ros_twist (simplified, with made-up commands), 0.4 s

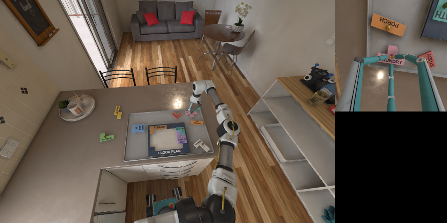R 714 -375 58, 1 0 -100, 44 90 0, 24, tips 0 -18 199, 16 9 200, -16 9 199. Base. Camera 89 -24 959, 59 -12 -80, -20 -98 0

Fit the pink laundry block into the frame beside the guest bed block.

twist: {linear: {x: -0.001, y: 0.001, z: -0.051}, angular: {x: 0.00, y: 0.00, z: 0.00}}
gripper: {position: 0.025}
thumb: {thumb_x: 0.000, thumb_y: 0.000, thumb_z: 0.000}
index: {index_x: 0.000, index_y: 0.000, index_z: 0.000}
middle: {middle_x: 0.000, middle_y: 0.000, middle_z: 0.000}
cmd_vel: {linear: {x: 0.000, y: 0.000}, angular: {z: 0.000}}
